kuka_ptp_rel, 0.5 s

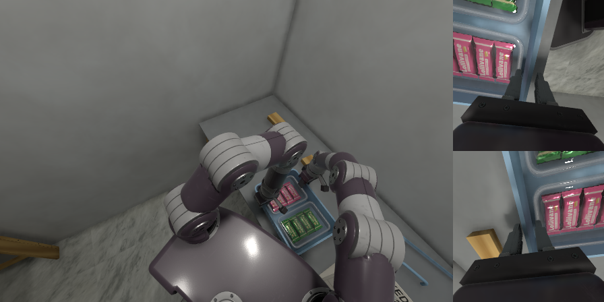R joints -17 76 17 50 -1 37 -44, 541 -46 75, 0 -1 -100, -87 49 0, 29. L joints -23 40 56 84 17 0 67, 332 71 75, 1 0 -100, -87 49 -1, 29. Torso joints 823. Base. Camera -4 42 937, 46 33 -83, 58 -81 0

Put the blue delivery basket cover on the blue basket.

R: PTP_REL {A1 3.19, A2 -14.01, A3 4.63, A4 11.57, A5 0.22, A6 -2.25, A7 -4.34}
L: PTP_REL {A1 -0.33, A2 -4.18, A3 -12.75, A4 17.12, A5 0.27, A6 -0.30, A7 0.05}
L: GRIP(29.4)
